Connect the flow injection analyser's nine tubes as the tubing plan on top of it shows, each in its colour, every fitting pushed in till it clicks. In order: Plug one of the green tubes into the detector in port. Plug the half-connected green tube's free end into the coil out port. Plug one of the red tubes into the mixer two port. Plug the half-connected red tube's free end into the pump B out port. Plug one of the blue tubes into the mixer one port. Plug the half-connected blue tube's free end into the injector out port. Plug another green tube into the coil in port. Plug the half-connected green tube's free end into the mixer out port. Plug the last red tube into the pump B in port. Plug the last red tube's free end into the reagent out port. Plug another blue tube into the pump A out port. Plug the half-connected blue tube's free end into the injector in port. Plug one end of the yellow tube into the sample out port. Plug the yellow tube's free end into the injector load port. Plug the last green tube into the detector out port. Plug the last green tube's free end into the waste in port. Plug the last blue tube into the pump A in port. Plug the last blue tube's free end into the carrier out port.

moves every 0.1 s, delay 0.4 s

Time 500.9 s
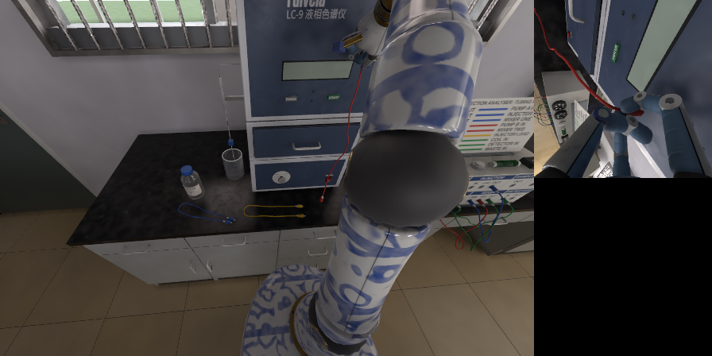C547 R565540391514574566515433573013t500528603i508500628m492500627e535535283 E495547

hold
hold
hold
hold
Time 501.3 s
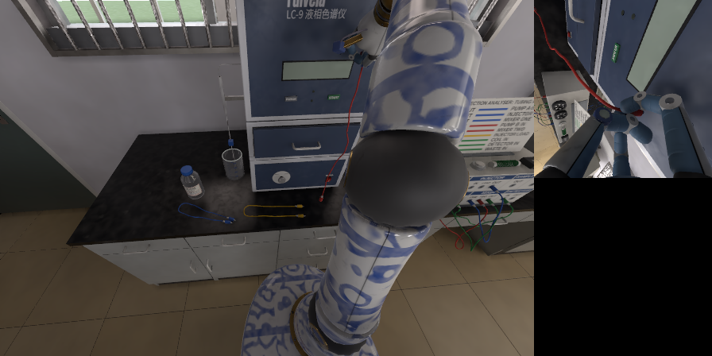C547 R565540391514574566515433573013t500528603i508500628m492500627e535535283 E495547

hold
hold
hold
hold
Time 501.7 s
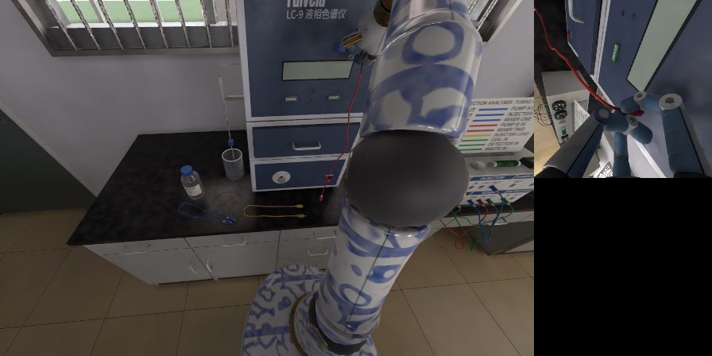C547 R565540391514574566515433573013t500528602i508500628m492500627e535535283 E495547

hold
hold
hold
hold
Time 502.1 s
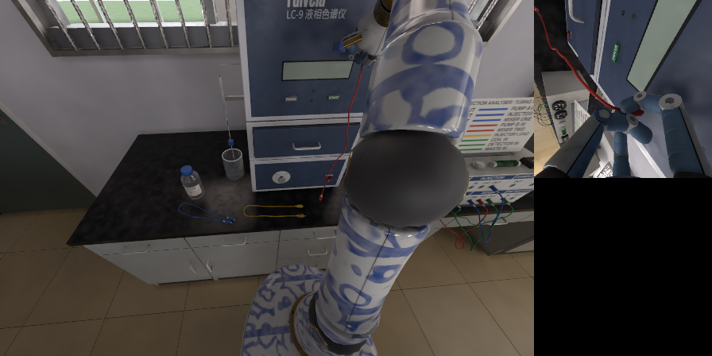C547 R565540391514574566515433573013t500528603i508500628m492500627e535535283 E495547

hold
hold
hold
hold
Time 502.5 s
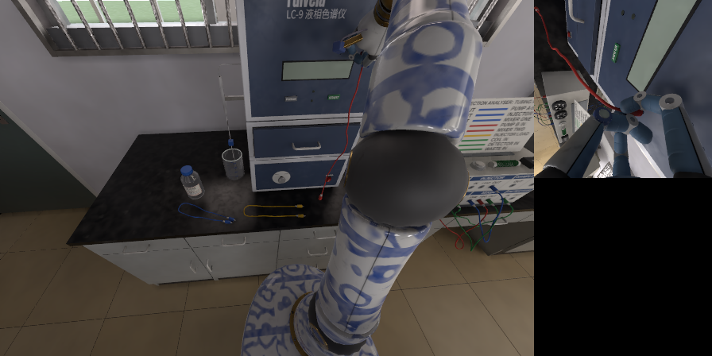C547 R565540391514574566515433573013t500528603i508500628m492500627e535535283 E495547

hold
hold
hold
R512503502501504500500
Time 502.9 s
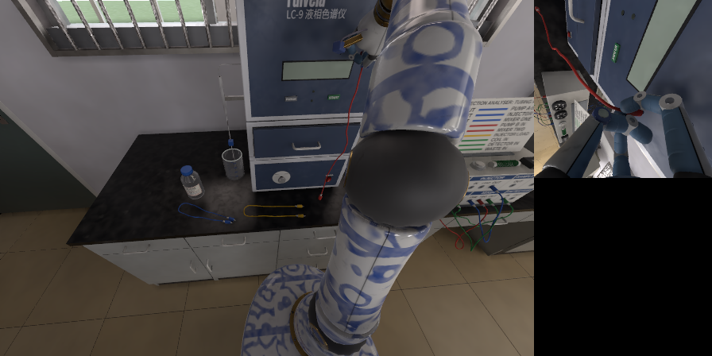C547 R565540391514574566515433573013t500528603i508500628m492500627e535535283 E495547

R524506505503508499500
R532508506504511498500
R535509506505512498500
R535509506505512498500
R536509506505512497500
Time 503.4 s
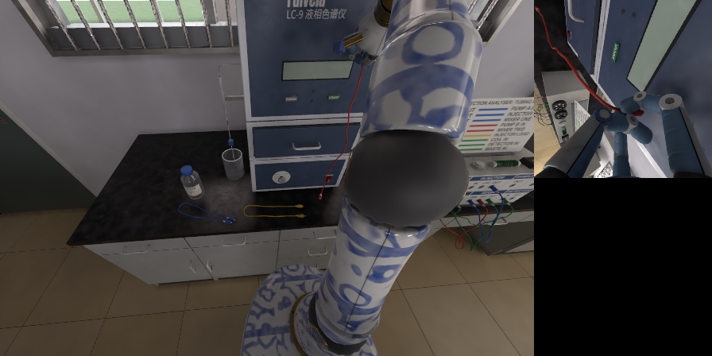C547 R567541391515574566516432572013t500528603i508500628m492500627e535535284 E495547

R533511505505512497500
R529515505504511498500
R523520504503508499500
R517524503501506500500
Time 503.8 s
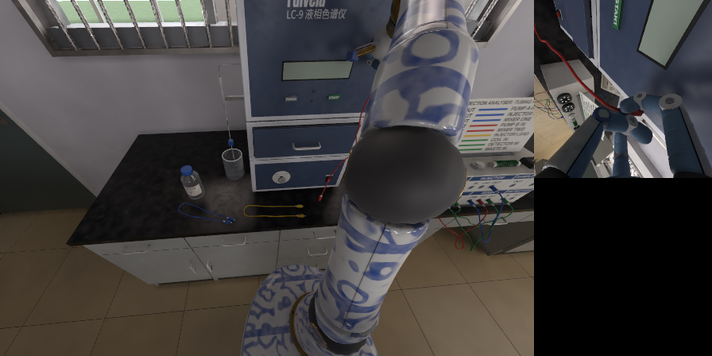C547 R582545394528569567526428564013t500528603i508500628m492500627e536536285 E495547

R515526500499504500500
R517528499497502501500
R521528498495500503500
R524528497493498505500
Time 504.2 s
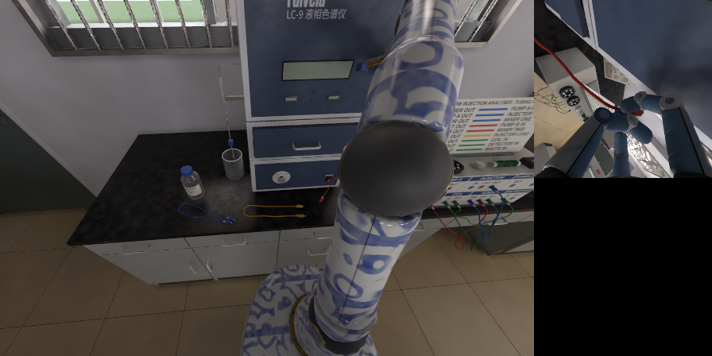C547 R593550396538565565533424556013t500528603i508500628m492500627e535536287 E495547

R525528496492497505500
R524528495492497505500
R522528494492496505500
R520529492493494504500
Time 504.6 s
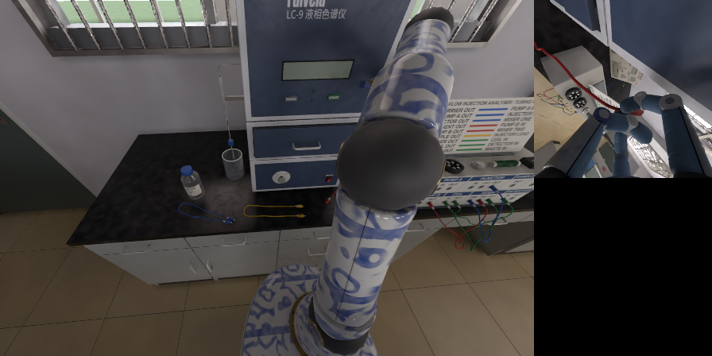C547 R600561397540567562536426557013t500528603i508500628m492500627e536537290 E495547

R519531490493493503500
R517531488494493503500e511505510
R516532487494492503500
R516532487494492503500
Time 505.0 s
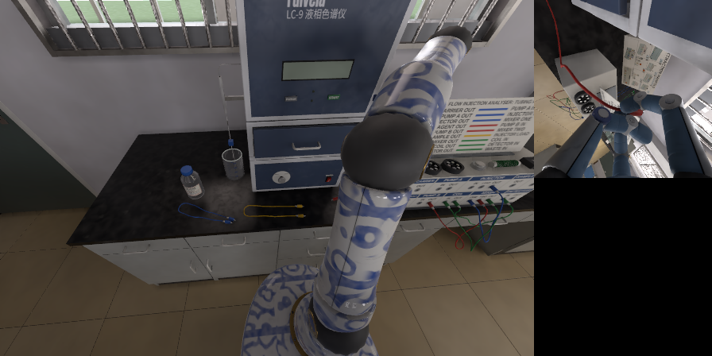C547 R611575394532578554538437568013t500528603i508500628m492500627e541540298 E495547

R516532486494492502500
R515532487495491502500
R515531486495492502500
R516531485495492502500
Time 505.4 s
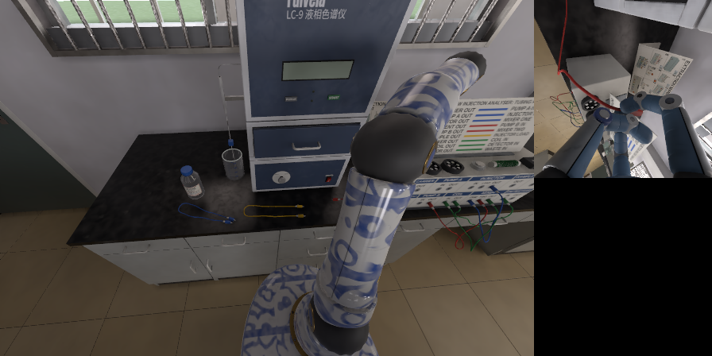C547 R618587390524583550534444576013t500528603i508500628m492500627e546542303 E495547

R516530484496493502500
R517529482498493501500
R517528480498494501500
R517526480499494500500
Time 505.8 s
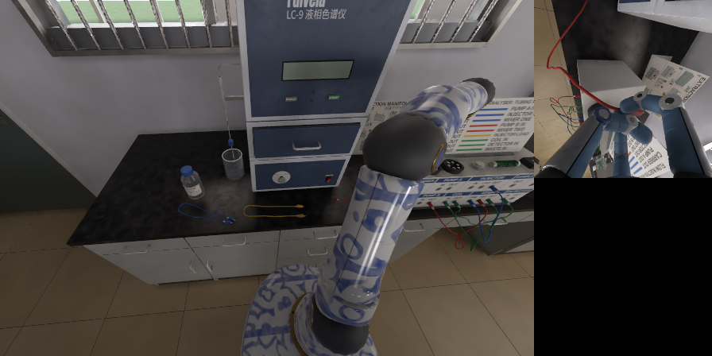C547 R625603384514588545524453585013t500528603i508500628m492500627e553545306 E495547

R517526480499494500500
R517527479499494500500e515507504
R517527479499494500500
R517527480499495500500
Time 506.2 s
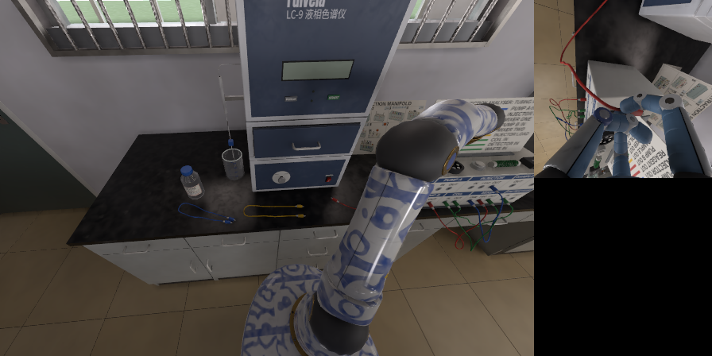C547 R631615378508590543517456588013t500528603i508500628m492500627e559548307 E495547

R519527480499495500500
R520526483500495500500
R522526487501495500500
R524525490502496500500
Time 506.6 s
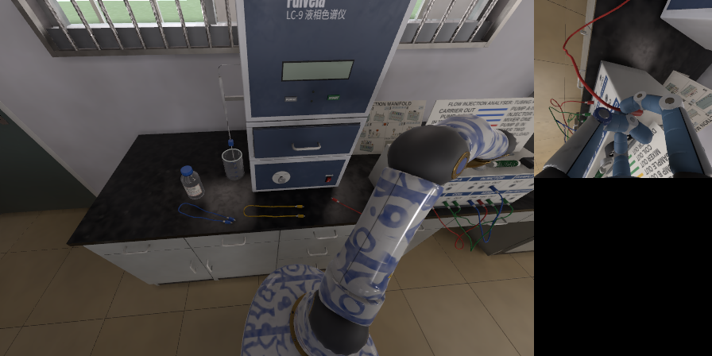C547 R640628368504591542508458590013t500528602i508500628m492500627e566551308 E495547

R527525493503497500500
R529524496504498500500
R529523498504498500500
R529523498504498499500
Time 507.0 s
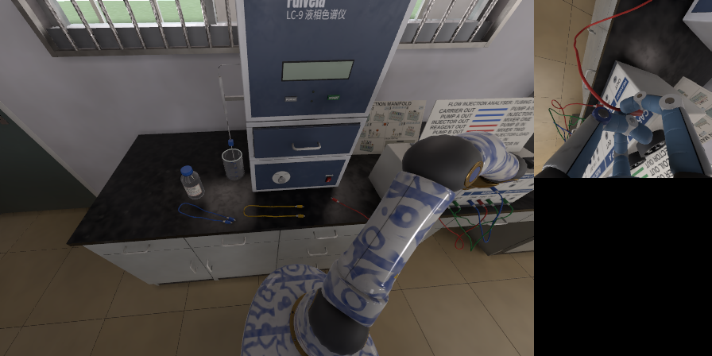C547 R648639361500591542501458591013t500528603i508500628m492500627e576556309 E495547

R527522498504498499500
R524519498504499500500
R514511500
R505503500501500499500
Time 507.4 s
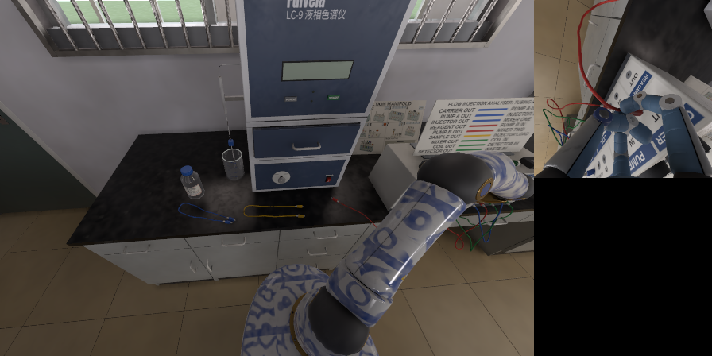C547 R660650359498589546497454589013t500528603i508500628m492500627e588566309 E495547

hold
hold
hold
R503508504499500500500
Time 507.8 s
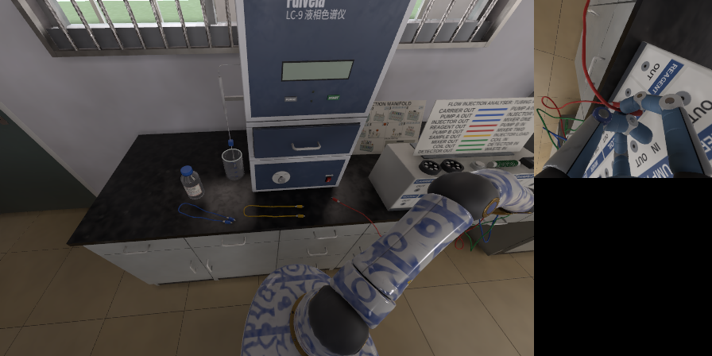C547 R669657358497587550496450587013t500528603i508500628m492500627e598575308 E495547

R507517507498500500500
R509525509498500500500e509525509
R508527509
R506527508499501499500
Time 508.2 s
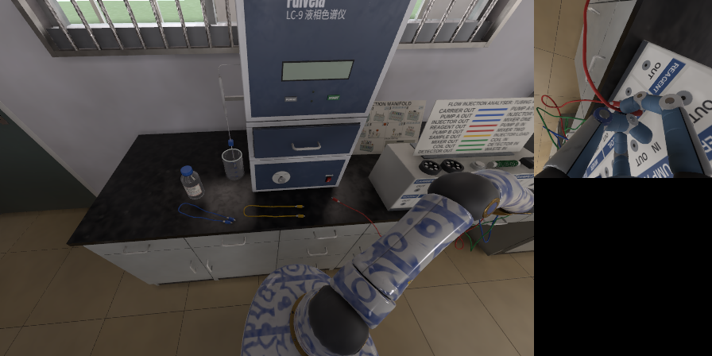C547 R670657358497587550495450586013t500528603i508500628m492500627e598575308 E495547

R504525505
R501521504499500500500
R500515503
R500508501
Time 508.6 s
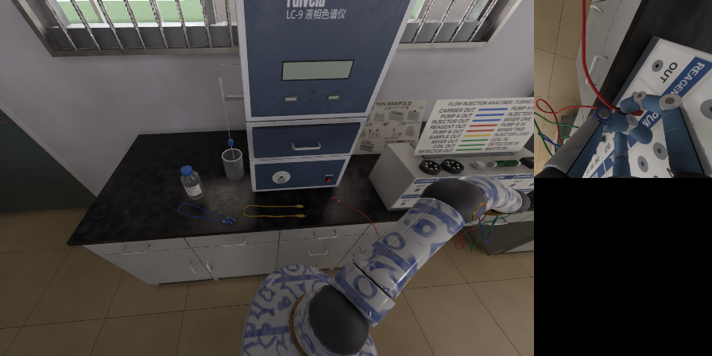C547 R673666362497588548495452588013t500528602i508500628m492500627e601584311 E495547

hold
hold
hold
R499499503
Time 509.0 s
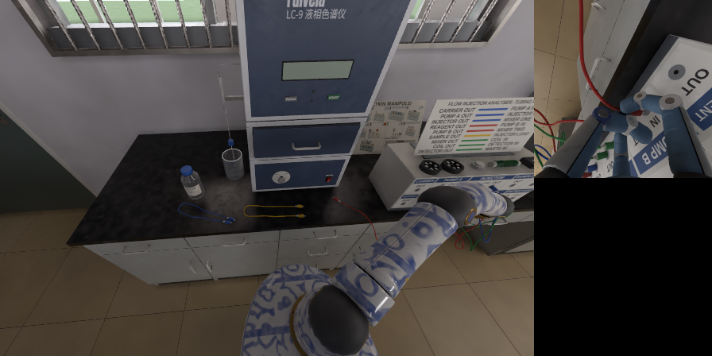C547 R674675364497589546495453588013t500528603i508500628m492500627e603591312 E495547

R498499505
R499500506
R501501506
R501501506
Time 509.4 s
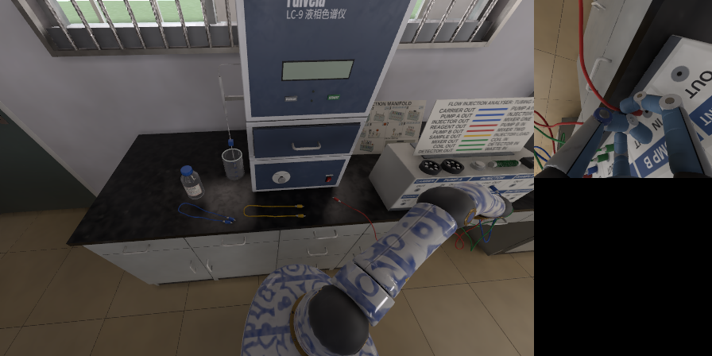C547 R674676364498588547495453588013t500528603i508500628m492500627e604591312 E495547

R501501506
R501500505
R500500505
R499499505
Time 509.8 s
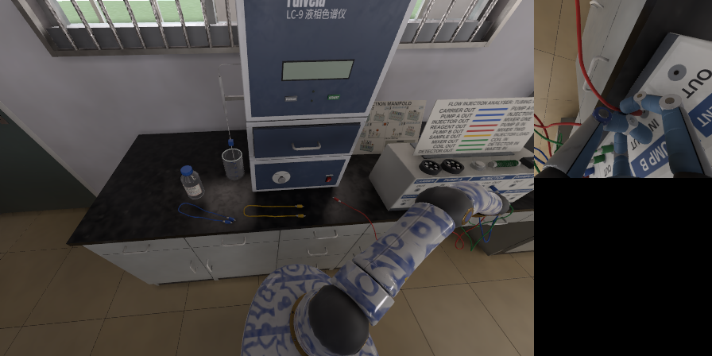C547 R674676366497588546495453588013t500528602i508500628m492500627e603592313 E495547

R498499506
R498499506
R498499506
hold
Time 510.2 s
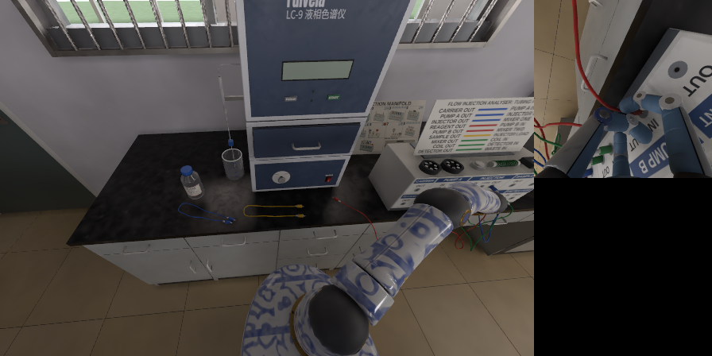C547 R674677368497589546495454588013t500528603i508500627m492500627e604594313 E495547

hold
hold
R499500508
R498500511
